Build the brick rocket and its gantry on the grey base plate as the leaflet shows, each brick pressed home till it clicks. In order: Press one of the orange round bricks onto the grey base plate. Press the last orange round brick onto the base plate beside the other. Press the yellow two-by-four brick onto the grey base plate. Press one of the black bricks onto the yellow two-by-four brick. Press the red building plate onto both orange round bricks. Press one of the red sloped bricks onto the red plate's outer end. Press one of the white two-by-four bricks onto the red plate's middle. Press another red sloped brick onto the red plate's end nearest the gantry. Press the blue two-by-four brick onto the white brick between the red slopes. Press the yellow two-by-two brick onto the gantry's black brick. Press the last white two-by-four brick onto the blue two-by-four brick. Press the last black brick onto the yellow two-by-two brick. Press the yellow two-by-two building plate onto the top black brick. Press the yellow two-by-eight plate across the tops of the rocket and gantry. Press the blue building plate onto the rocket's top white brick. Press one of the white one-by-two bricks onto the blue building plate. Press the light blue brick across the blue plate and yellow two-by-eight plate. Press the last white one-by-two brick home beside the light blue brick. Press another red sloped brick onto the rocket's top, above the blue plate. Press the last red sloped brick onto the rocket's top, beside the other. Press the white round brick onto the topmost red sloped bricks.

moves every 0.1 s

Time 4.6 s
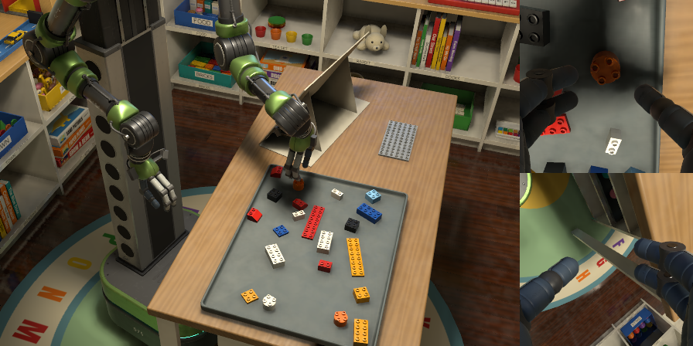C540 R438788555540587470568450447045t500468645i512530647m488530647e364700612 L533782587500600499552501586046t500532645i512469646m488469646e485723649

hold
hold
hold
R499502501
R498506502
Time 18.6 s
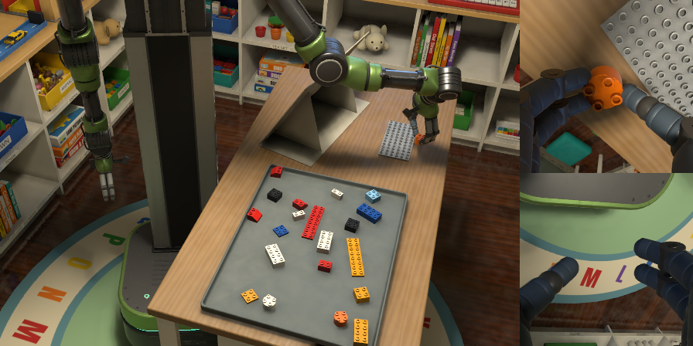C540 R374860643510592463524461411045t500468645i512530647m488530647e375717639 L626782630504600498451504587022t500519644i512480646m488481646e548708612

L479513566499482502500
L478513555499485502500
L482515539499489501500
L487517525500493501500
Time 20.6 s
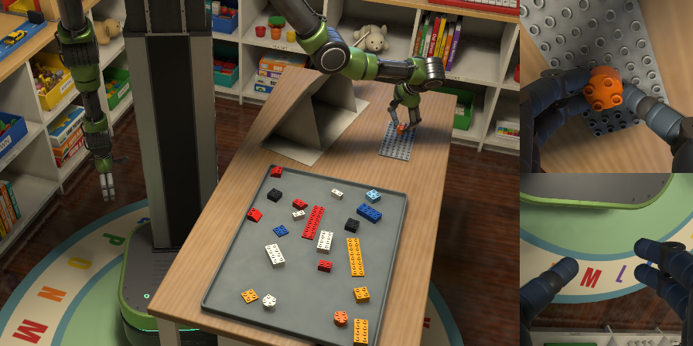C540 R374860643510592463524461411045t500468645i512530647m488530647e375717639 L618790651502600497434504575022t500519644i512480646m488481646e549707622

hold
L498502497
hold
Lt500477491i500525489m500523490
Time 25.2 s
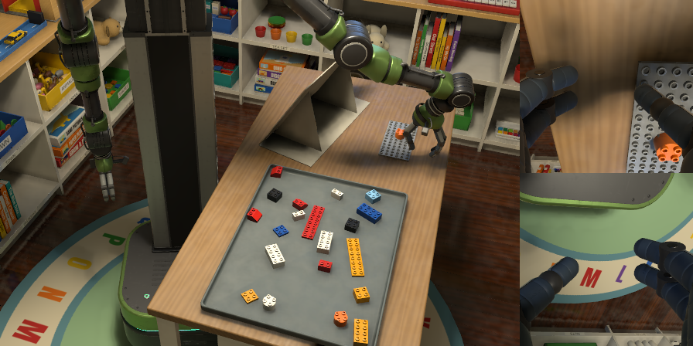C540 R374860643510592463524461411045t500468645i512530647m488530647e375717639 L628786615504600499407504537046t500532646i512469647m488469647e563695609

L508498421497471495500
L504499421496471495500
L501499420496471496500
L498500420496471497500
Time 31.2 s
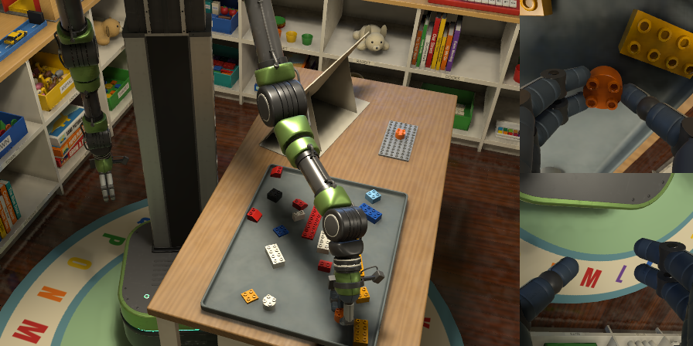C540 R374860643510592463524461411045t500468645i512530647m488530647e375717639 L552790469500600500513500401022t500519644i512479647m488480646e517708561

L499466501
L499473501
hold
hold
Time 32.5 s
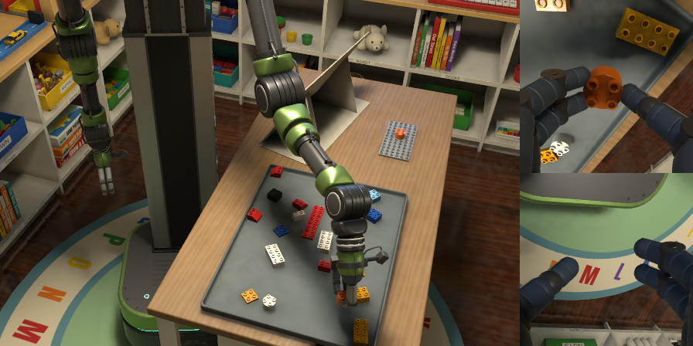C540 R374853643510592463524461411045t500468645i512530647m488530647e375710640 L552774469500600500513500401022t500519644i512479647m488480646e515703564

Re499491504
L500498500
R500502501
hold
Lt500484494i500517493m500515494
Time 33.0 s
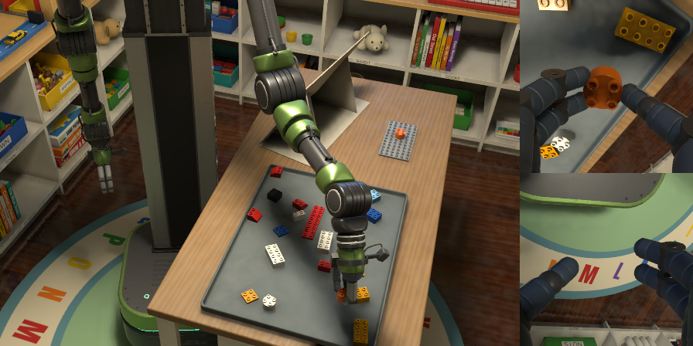C540 R374851642510592463524462411045t500468645i512530647m488530647e375708639 L552773469500600500513500401022t500519644i512479647m488480646e515701563

hold
B497503499
B488512499
B477522500
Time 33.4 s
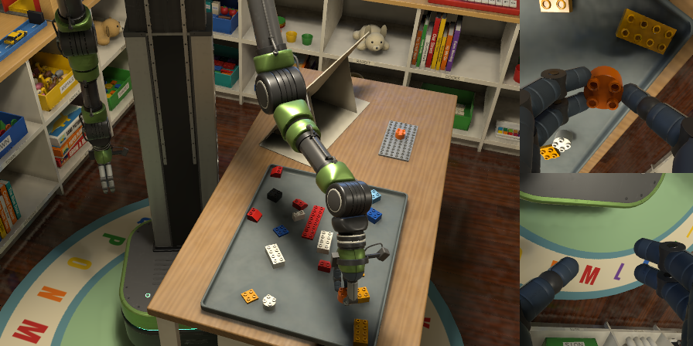C540 R376852644510592463523462411045t500468645i512530647m488530647e377708642 L553773470500600500513500401022t500519644i512480646m488481646e517701566

B470529500
B470529500
B476524500
B487513500
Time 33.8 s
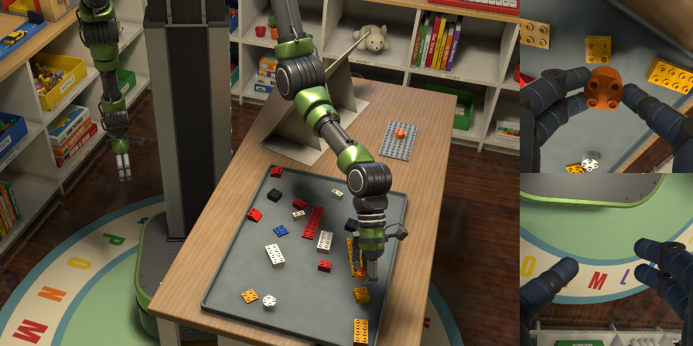C540 R388851659509592462524461411045t500468645i512530647m488530647e388708654 L566772485499600499513499401022t500519644i512480646m488481646e528701579

L495502494
hold
L496502496501500499500
hold
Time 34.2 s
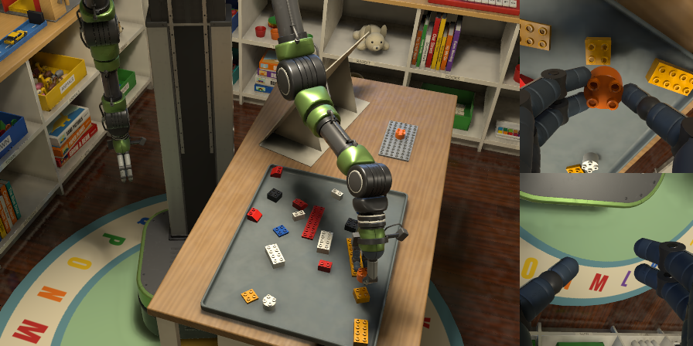C540 R388852658510592463523462411045t500468645i512530647m488530647e389709655 L565772483500600500513500401022t500519644i512480646m488481646e529701579

L504500505
hold
hold
hold
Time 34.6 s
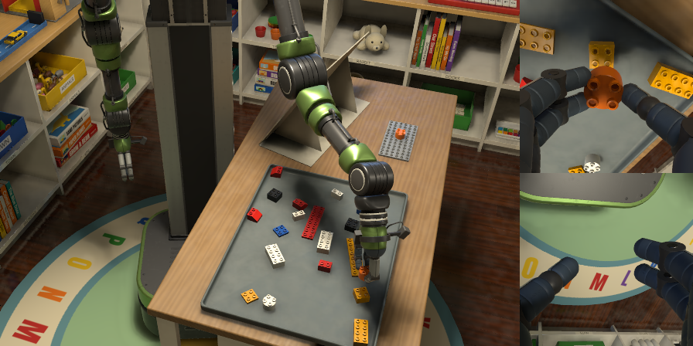C540 R388851659510592463524461411045t500468645i512530647m488530647e389708655 L566772485500600500513500401022t500519644i512480646m488481646e529701579

hold
hold
hold
hold
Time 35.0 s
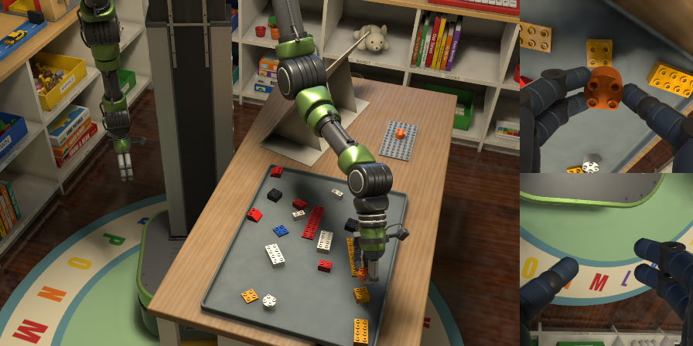C540 R388851658510592463523462411045t500468645i512530647m488530647e389708655 L566772484500600500513500401022t500519644i512480646m488481646e529701579

hold
L513501505500504500500
L528502509500508500500
L546503518500512500500
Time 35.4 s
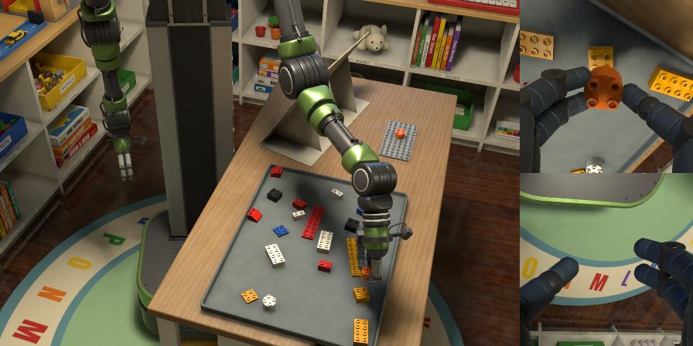C540 R388851658510592463523461411045t500468645i512530647m488530647e389708655 L569773485500600500509500400022t500519644i512480646m488481646e531700579

L558503526500516500500
L566503535500519500500
L568504541500521500500
L566504547500521500500
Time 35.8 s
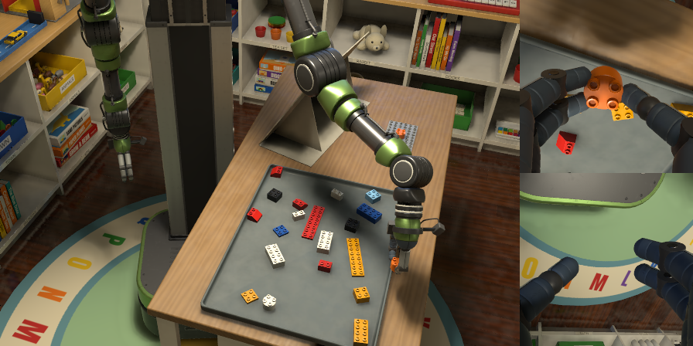C540 R388851658510592463523461411045t500468645i512530647m488530647e389708655 L589774494500600501490501401022t500520644i512480646m488481646e542697579

L563504551500521500500
L560503555500521500500
L557503558500521500500
L553503562500521499500
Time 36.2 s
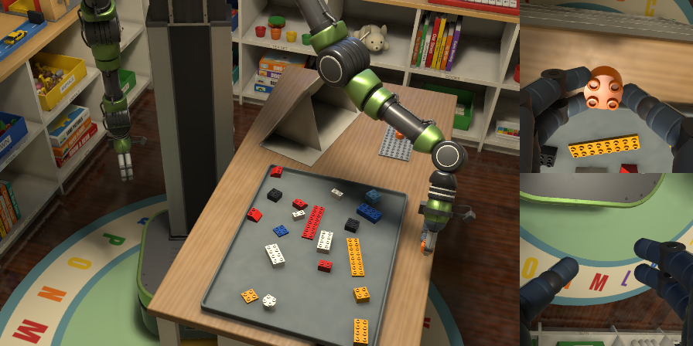C540 R388851658510592463523461411045t500468645i512530647m488530647e389708655 L610775511500600501467501406022t500520644i512480646m488481646e556691582

L550504565500521498500
L546504568500521496500
L542503570499521495500
L537504572500520494500
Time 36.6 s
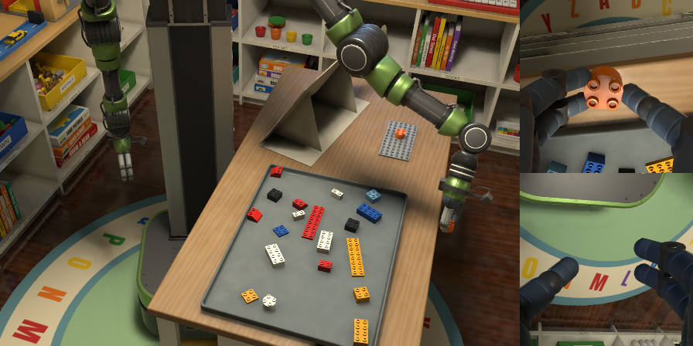C540 R388851658510592463523461411045t500468645i512530647m488530647e389708655 L626776532504600500446502416022t500520644i512480646m488481646e567686589

L533504574501520494500
L529504576502521494500
L526504577502521495500t500482493i500518493m500515494
L522504578503522496500
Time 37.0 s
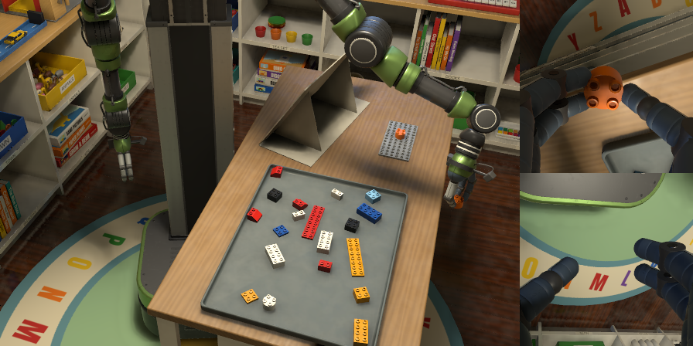C540 R388851659510592463523461411045t500468645i512530647m488530647e389708655 L637777555510599499428506431022t500520644i512480646m488481646e571687599

L518505579504522496500t500479492i500520492m500518493
L513504580504522497500t500477490i500522491m500520492
L509505581504522498500t500475489i500523490
L505504581504523500500
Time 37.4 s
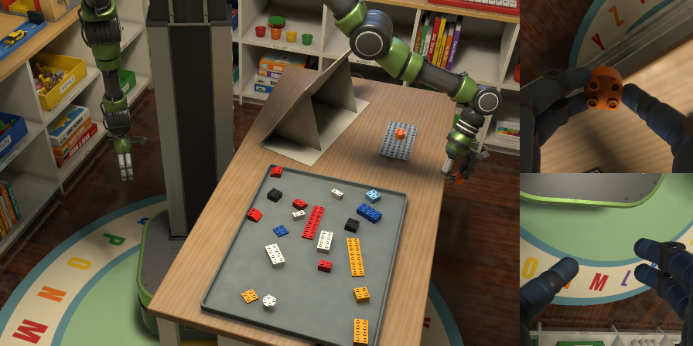C540 R388851659510592463523461411045t500468645i512530647m488530647e389708655 L643779581514599499414512450022t500519644i512480646m488481646e574687609

L500505581505523501500m500521491
L495504581505524503500
L491505580504524504500
L486504579503524506500
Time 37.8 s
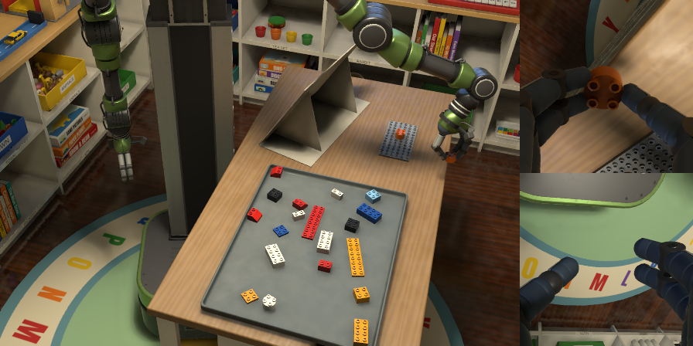C540 R388851659510592463523461411045t500468645i512530647m488530647e389708655 L644780607512599499404511475022t500519644i512480646m488481646e576687619

L482504578503524507500
L476504577503524507500
L471505575502524506500
L464505572502523504500
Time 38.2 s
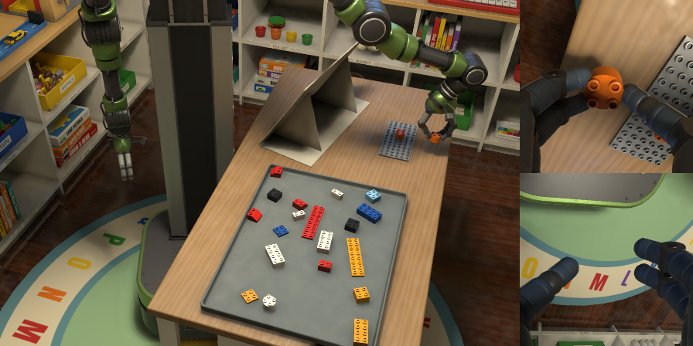C540 R388851659510592463523461411045t500468645i512530647m488530647e389708655 L638781633505600499400505502022t500519644i512480646m488481646e575689629

L460505567501523502500
L458505557501521501500
L461506546501518500500
L469510532501513500500
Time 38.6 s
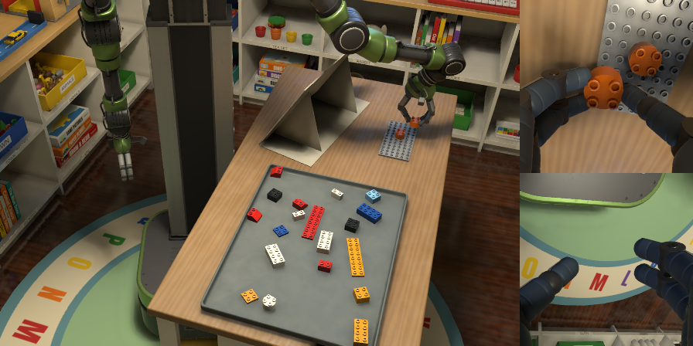C540 R388851659510592463523461411045t500468645i512530647m488530647e389708655 L626783653503600498403503526022t500519644i512480646m488481646e561699635

L479514520501508500500
L489513510t500478491i500521491m500518493
L495508504501502500500t500484494i500517493m500514495
hold
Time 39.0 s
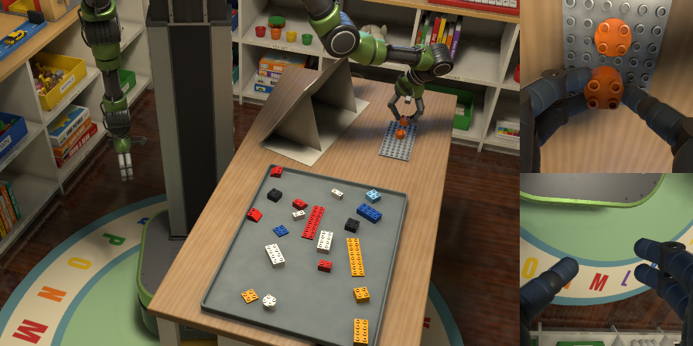C540 R388851659510592463523461411045t500468645i512530647m488530647e389708655 L621786658502600498406503533022t500520645i512480646m488481646e557702636

hold
L499501499
hold
hold
L498501499500500502500
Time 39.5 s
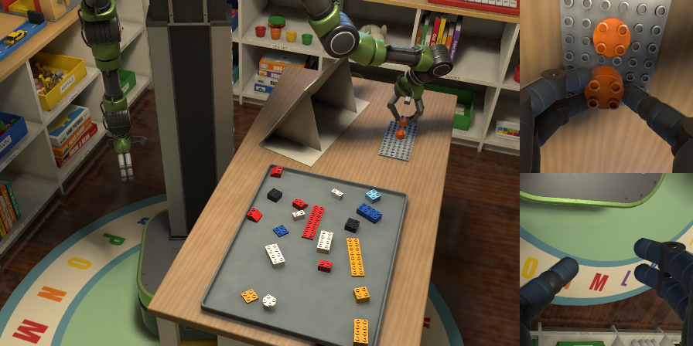C540 R388851659510592463523461411045t500468645i512530647m488530647e389708655 L621787658503600499406503533022t500520645i512480646m488481646e556702636

L498503499
L498507500
L498512500
L499515500
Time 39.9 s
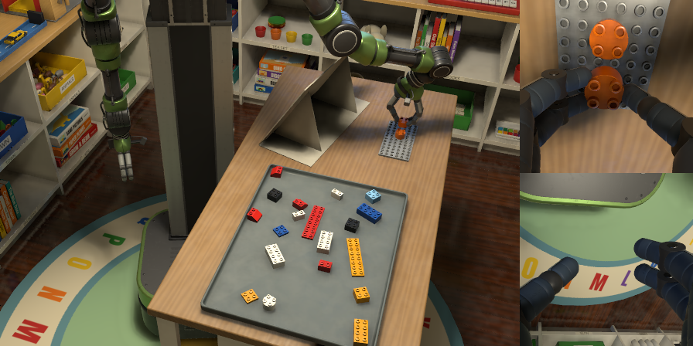C540 R388851659510592463523461411045t500468645i512530647m488530647e389708655 L620788658501600499406501533022t500520645i512480646m488481646e558701636

L499514499
L499510498
L499506497
hold
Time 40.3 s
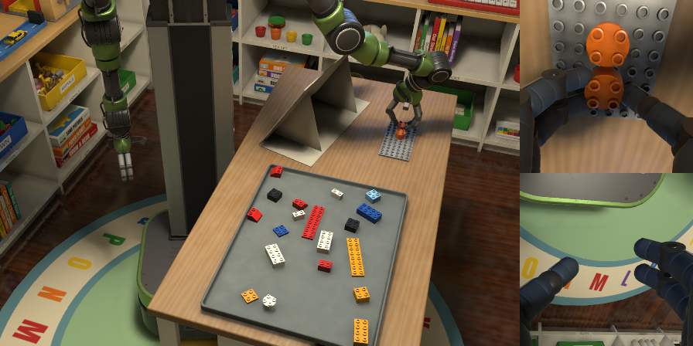C540 R388851659510592463523461411045t500468645i512530647m488530647e389708655 L620792658501600499406501533022t500520645i512480646m488481646e560700636

L499504498
L499505499
L500507499
L500509500
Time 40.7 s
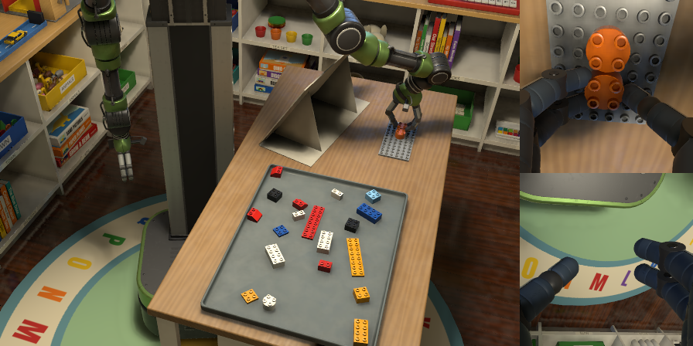C540 R388851659510592463523461411045t500468645i512530647m488530647e389708655 L620793657501600499406501533022t500520645i512480646m488481646e560699636

L500511500t500481493
L499513500t500478491i500519493m500516494
L499513500t500476490i500521492m500518493
Lt500473487m500519493
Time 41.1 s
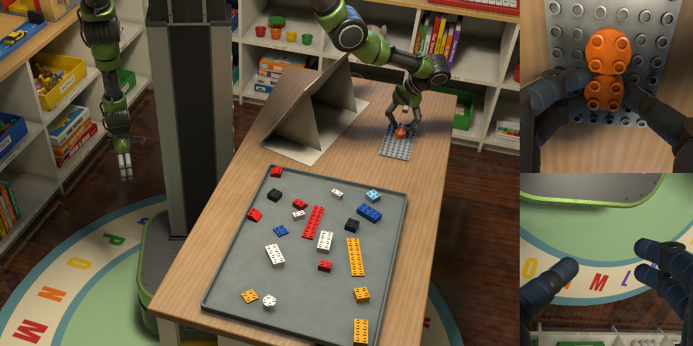C540 R388851659510592463523461411045t500468645i512530647m488530647e389708655 L620794657501600499406501533022t500520644i512481645m488482645e562698637

Li500520492
hold
hold
L500505500
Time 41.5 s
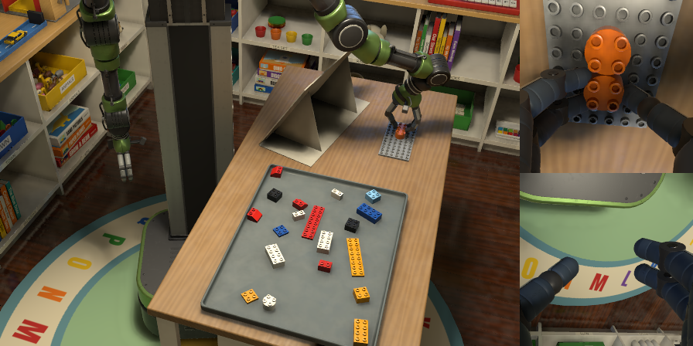C540 R388852659510592463523461411045t500468645i512530647m488530647e389708655 L620794657501600499406502533021t500519644i512480645m488481645e563698637

L500500500t500480492i500516495m500515495
L500500500t500493498i500506499m500505499
L500500500t500501500i500499500m500499500
Lt500502500i500498500m500498500
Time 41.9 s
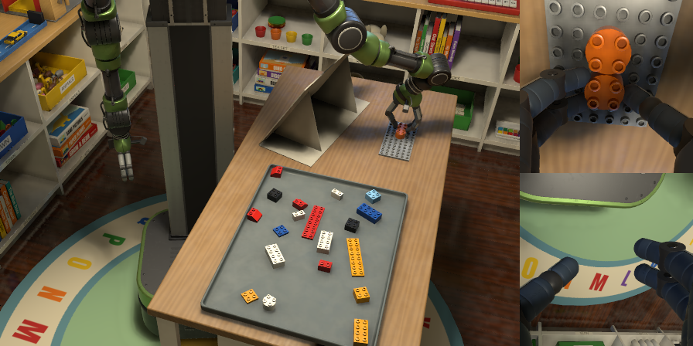C540 R388851659510592463523461411045t500468645i512530647m488530647e389708655 L620794658501600499406501533025t500522644i512479646m488480646e561699636

Lt500502500i500497500m500497500
Lt500503500i500496500m500496500
Lt500506500i500494500m500493500
Lt500506501i500496501
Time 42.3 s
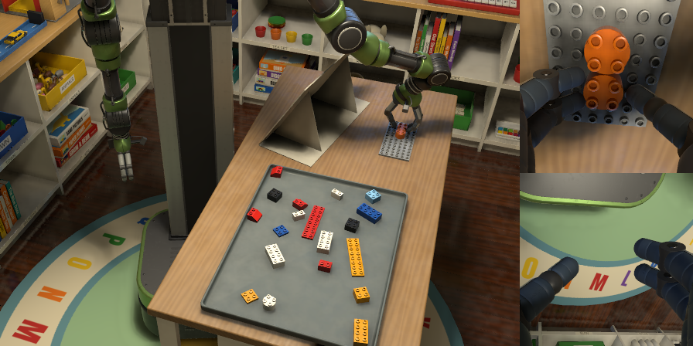C540 R388851659510592463523461411045t500468645i512530647m488530647e389708655 L620794658501600499406501533035t500526644i512474646m488474646e561699636

Li500497501m500496501
hold
L500499499t500505500i500496500m500495500
L500489498t500505500i500496500m500496500
L502479495500499500500
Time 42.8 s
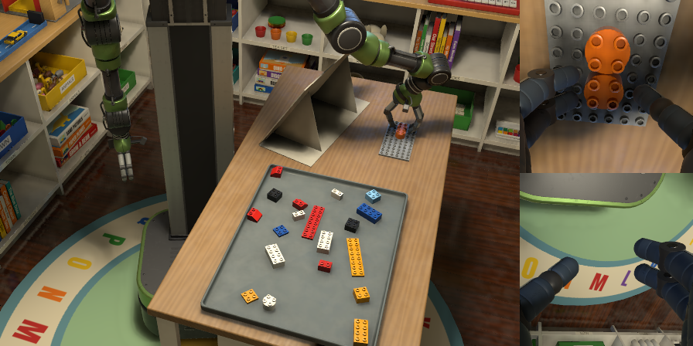C540 R388851659510592463523461411045t500468645i512530647m488530647e389708655 L620793657501600499406501533046t500532645i512469647m488469646e560700636

L506476484499498498500
L511477471498496495500t500504500i500495500m500496500
L514480455497495488500t500510500i500489500m500489500
L517480443496493482500m500490500
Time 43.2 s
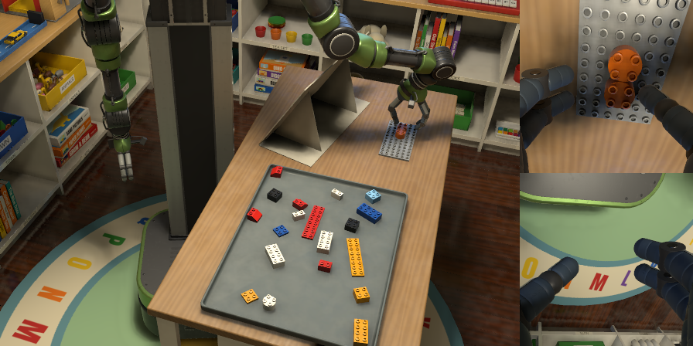C540 R388851659510592463523461411045t500468645i512530647m488530647e389708655 L623785650506600497405507530056t500537645i512464647m488464646e555703633

L515480436496486479500
L513480434496477479500
L510481434496469484500
L508481434496464489500
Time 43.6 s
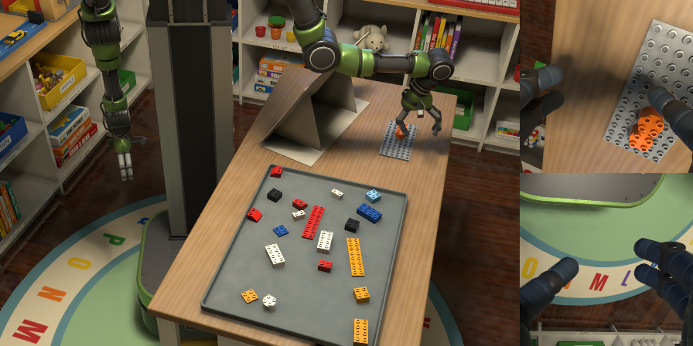C540 R388851659510592463523461411045t500468645i512530647m488530647e389708655 L628779629528596498405529509068t500543645i512458647m488458646e543709626

L507481432494463496500
L505481430492465500500
L501480427491468504500
L498480425491472507500
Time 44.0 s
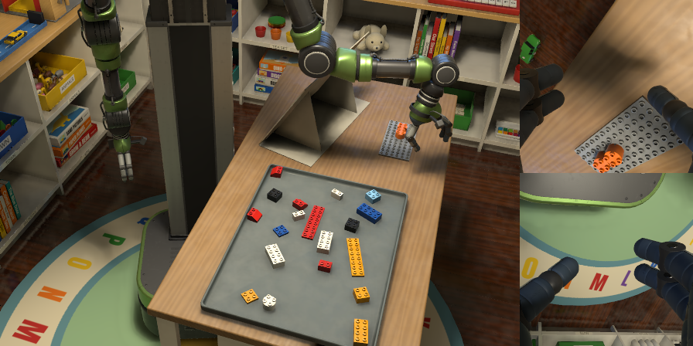C540 R388851659510592463523461411045t500468645i512530647m488530647e389708655 L629772607531595504410530470068t500543645i512458647m488458646e542709621

L494479424491477510500
L491479423491482513500
L487478423493486515500
L484478424495490515500
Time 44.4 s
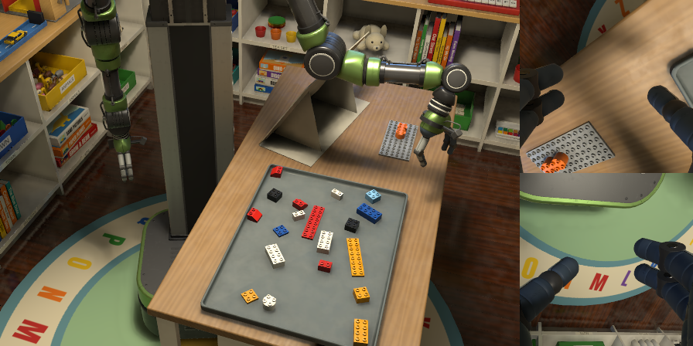C540 R388851659510592463523461411045t500468645i512530647m488530647e389708655 L626765583518598501416516447068t500543645i512458647m488458646e548707614

L480478424497492515500
L476479425498493513500
L471479427499490510500
L467479428499487506500
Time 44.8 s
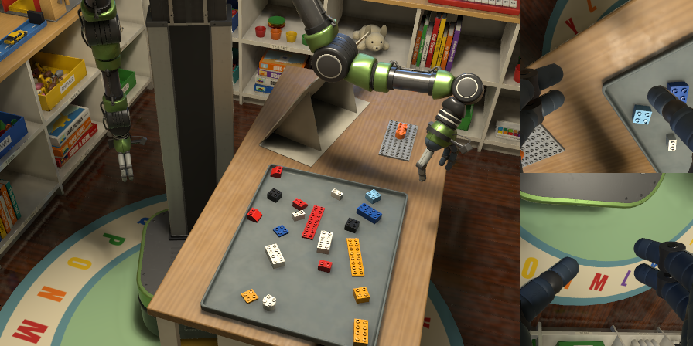C540 R388851659510592463523461411045t500468645i512530647m488530647e389708655 L618758558503600501420503440068t500543645i512458647m488458646e552703605

L463479430499483503500
L459479432499481502500
L456479435499481501500
L453479437499481501500
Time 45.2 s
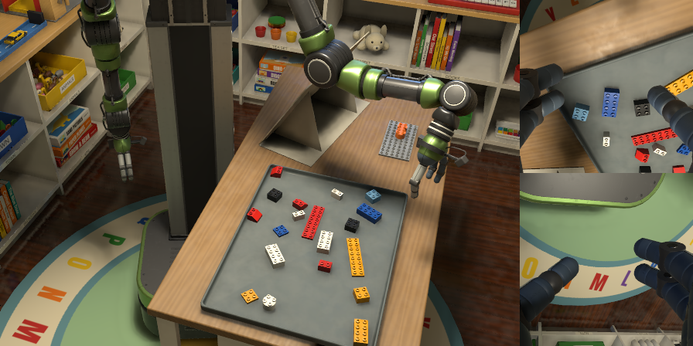C540 R388851658510592463523461411045t500468645i512530647m488530647e389708655 L605751536500600501434501425068t500543645i512458647m488458646e546704598

L450480439499481500500
L447480441499480500500
L444480444499480500500
L442480446499481500500
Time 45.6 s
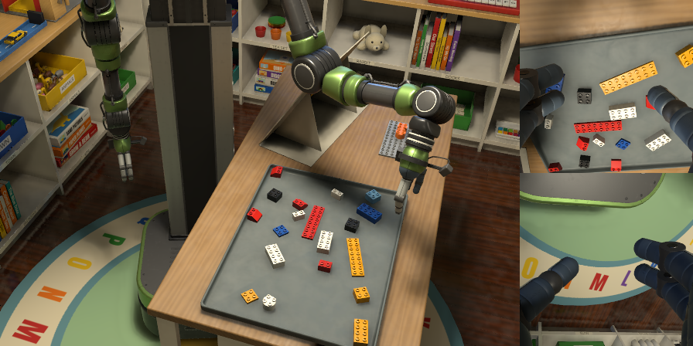C540 R388851658510592463523461411045t500468645i512530647m488530647e389708655 L589745517500600501452501413068t500543645i512458647m488458646e538705594

L439480450499481500500
L437480452499481500500
L437481456498481500500
L439482461498483501500
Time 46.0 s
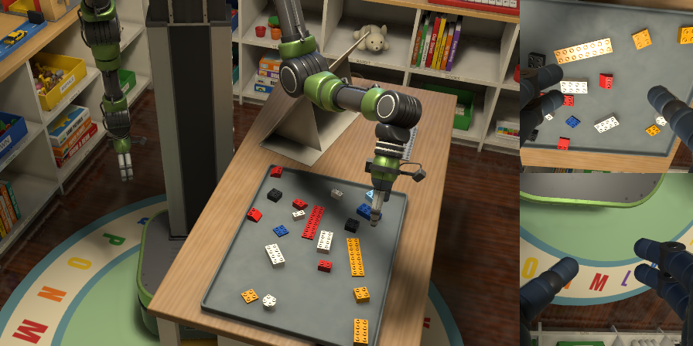C540 R388851658510592463523461411045t500468645i512530647m488530647e389708655 L569738502500600501471501404068t500543645i512458647m488458646e530706589

L446485468499485501500
L456488476499488500500
L471492485
hold
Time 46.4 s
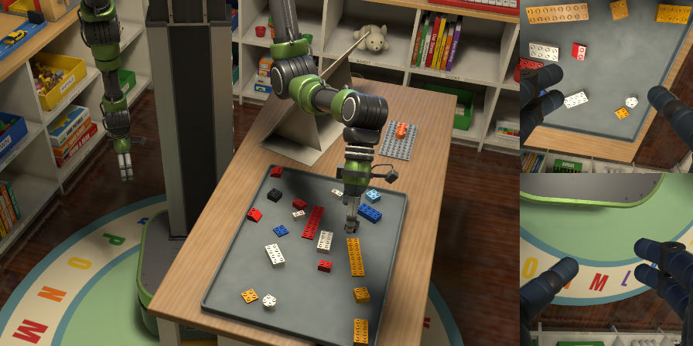C540 R388851658510592463523461411045t500468645i512530647m488530647e389708655 L553734493500600500485500401068t500543645i512458647m488458646e524706586

hold
hold
hold
hold
R500505501e499501504 L500503501
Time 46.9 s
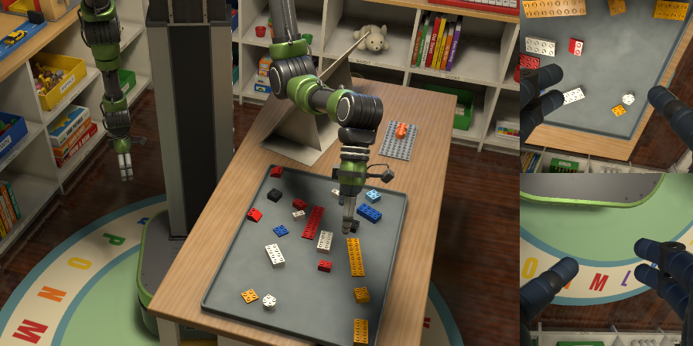C540 R388851658510592463523461411045t500468645i512530647m488530647e389708655 L552734493500600500486500401068t500543645i512458647m488458646e524706586

R500510501e499506504 L500508501e501507498
R500517500e499513505 L500515501e501514498
R500524500e499520504 L500522501e501521498
R499531501e501527497 L500528501e500525499
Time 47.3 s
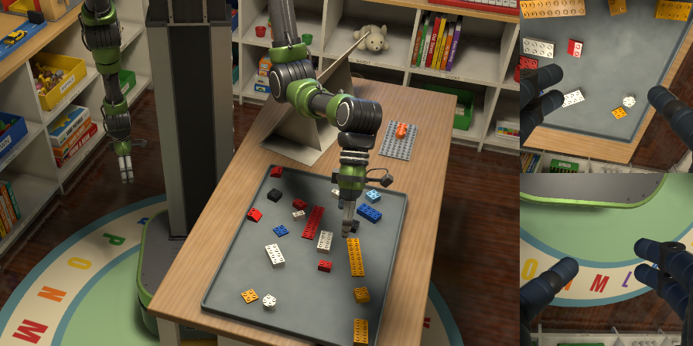C540 R388855658510592463523461411045t500468645i512530647m488530647e389712655 L552738493500600500486500401068t500543645i512458647m488458646e524710586

R499536501e505535483 L500533501e500528500
R499535501e504533487 L499533501e500528500
R500533500e502530493 L499531500e500527499
R500532501e500528499 L499529500e500527499
